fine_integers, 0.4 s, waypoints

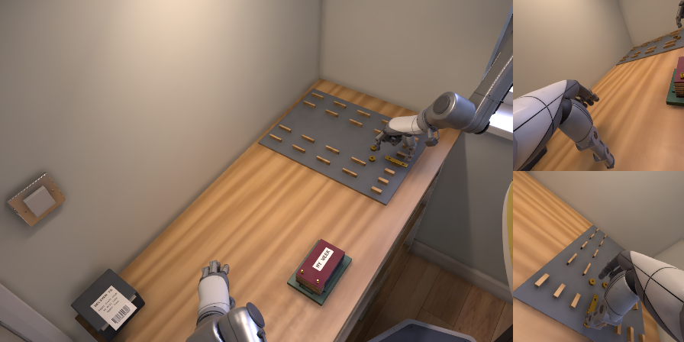R 301 -462 78, 2 0 -100, 95 -32 2, 50, tips 11 6 134, 17 97 136, 7 47 80, -11 43 71. L 610 85 67, 5 -33 -94, -53 79 -31, 104, tips 9 10 133, 25 -112 135, 6 -113 135, -11 -113 131. Base. Camera 342 416 956, 28 -60 -75, -94 -33 -9
30057,-46232,7757,25428,18210,177,4988,1124,573,13394,1652,9667,13571,663,4695,8015,-1080,4349,7124,60999,8522,6695,8644,-29279,5262,10370,876,994,13308,2488,-11244,13485,649,-11260,13531,-1133,-11326,13128,0,0,0

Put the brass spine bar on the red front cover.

28453,-47886,6552,25429,18180,139,4994,1165,538,13397,1655,9671,13569,665,4697,8026,-1081,4349,7134,61017,8521,6673,8645,-29278,5267,10370,876,994,13308,2488,-11244,13485,649,-11259,13530,-1133,-11326,13128,-5,2,-1
